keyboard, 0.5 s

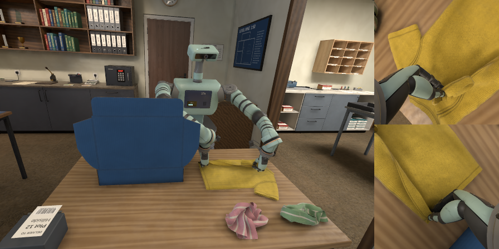R 112 532 858, -9 64 76, 8 77 -64, 0, tips 14 33 106, 18 44 106, 5 42 105. L 390 529 831, -10 64 76, -8 -77 63, 0, tips 12 -32 106, 18 -43 106, 3 -42 105. Base. Camera 566, 2 35 94, 100 -5 0

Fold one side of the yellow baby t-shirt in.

R> z29 thumb -4 -49 14 index 2 40 10 middle -1 28 5 L> z29 thumb -4 49 14 index 3 -40 10 middle -1 -28 5
